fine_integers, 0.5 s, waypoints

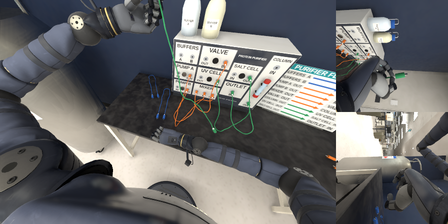R 375 176 73, 52 68 -52, -58 72 38, 21, tips 17 22 107, 17 72 107, 6 43 74, -10 40 66, -22 39 59. L 488 182 587, 5 -86 50, -91 17 38, 0, tips 17 -36 107, 20 -52 108, 7 -45 64, -10 -42 57, -22 -41 52. Base. Head 21 52. Camera 121 27 615, 58 22 -78, 36 -93 0
37519,17568,7346,-5116,21650,7982,2050,1695,2215,10655,1698,7210,10725,576,4321,7370,-1012,3995,6587,-2152,3920,5910,48812,18228,58657,9520,-5615,10596,0,1708,-3618,10656,1974,-5156,10820,669,-4469,6372,-986,-4245,5704,-2151,-4114,5177,0,0,0,3651,8989

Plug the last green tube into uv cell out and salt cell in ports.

37485,17549,7368,-5116,21646,7983,2067,1669,2194,10667,1736,7190,10735,574,4322,7380,-1014,3998,6599,-2141,3941,5929,49069,18409,58669,9522,-5616,10629,26,1826,-4026,10465,2062,-4726,10528,669,-4420,6476,-1035,-4284,5640,-2099,-4098,5206,1,0,1,3651,8989
